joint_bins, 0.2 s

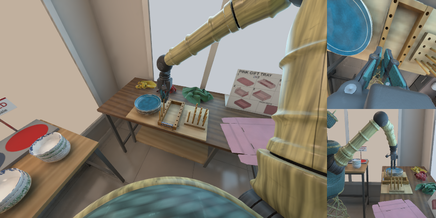R joints 141 21 30 109 -46 -52 77, 699 -134 164, 1 -1 -100, -52 -86 0, 9. Torso joints 556. Base. Head -11 43. Camera 131 -16 610, 72 -14 -68, -19 -98 0

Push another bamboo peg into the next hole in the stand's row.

128 128 128 129 128 128 128 0 128 128 128 128 128 128
